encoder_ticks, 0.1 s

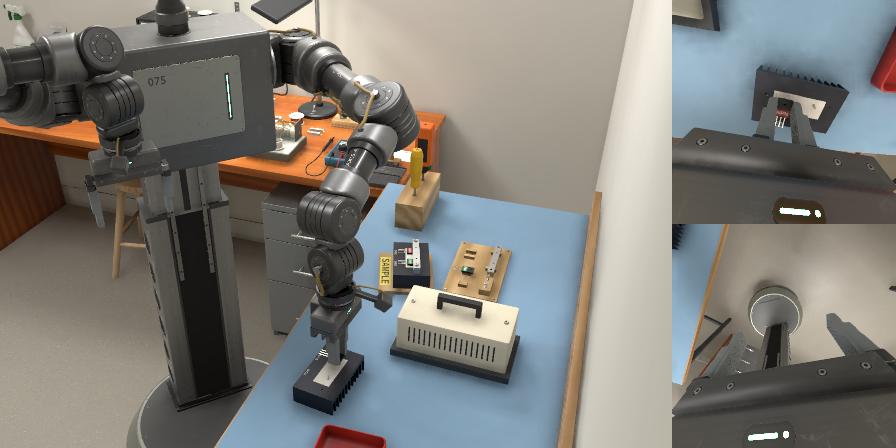R joints 118 29 -86 142 -80 28 -153, 346 -173 308, 0 0 -100, 0 -100 0, 110. L joints 92 6 -118 71 -64 10 15, 590 106 64, 0 0 -100, 61 -79 0, 19. Torso joints 806. Base. Camera 1478 -300 941, -77 36 -52, 42 91 -1
3385,2375,1070,3668,1135,2368,308,110,3096,2118,709,2859,1316,2165,2217,19,806,0,0,2048

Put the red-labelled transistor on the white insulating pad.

3386,2375,1070,3669,1135,2368,308,110,3093,2119,708,2861,1319,2162,2213,15,806,0,0,2048
